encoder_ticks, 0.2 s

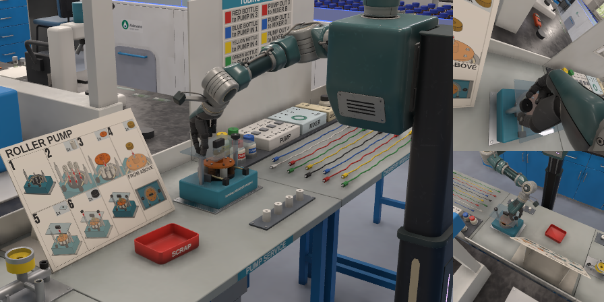R joints 80 22 -100 101 44 -93 115, 546 -12 164, 0 1 -100, 86 -52 0, 19, tips 15 23 124, 15 70 125, 6 44 74, -10 40 66, -22 39 60. Torso joints 787. Base. Camera -528 1342 768, 55 -76 -33, -81 -59 0
2959,2302,910,3200,2547,986,3353,19,15,23,124,15,70,125,6,44,74,-10,40,66,-22,39,60,787,0,0,2048

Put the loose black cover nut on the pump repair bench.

2950,2206,936,3065,2664,823,3595,18,15,23,124,15,69,125,6,43,74,-10,40,65,-22,39,59,786,0,0,2048
